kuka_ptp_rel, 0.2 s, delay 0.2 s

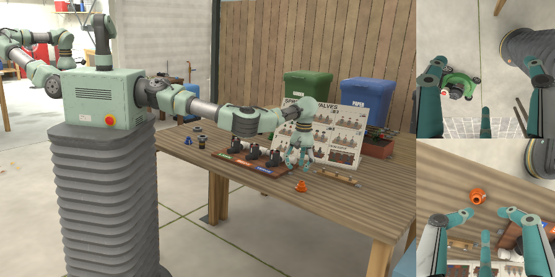R joints 117 112 -106 71 -141 117 53, 139 -767 98, 0 1 -100, 67 74 1, 50, tips 0 -33 147, 29 17 147, -29 16 146. L joints -10 117 26 120 -95 108 -86, 333 384 314, 0 0 -100, 0 -100 0, 142, tips 0 82 147, 71 -41 147, -71 -41 147. Torso joints 400. Base. Camera -1198 -711 644, 92 22 -32, 24 -97 2

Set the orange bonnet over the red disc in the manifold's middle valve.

R: PTP_REL {A1 1.80, A2 0.30, A3 -2.30, A4 -1.24, A5 -0.07, A6 -1.48, A7 17.77}
R: GRIP(49.9)
L: PTP_REL {A1 -0.06, A2 -0.03, A3 0.00, A4 0.05, A5 -0.03, A6 -0.07, A7 0.07}
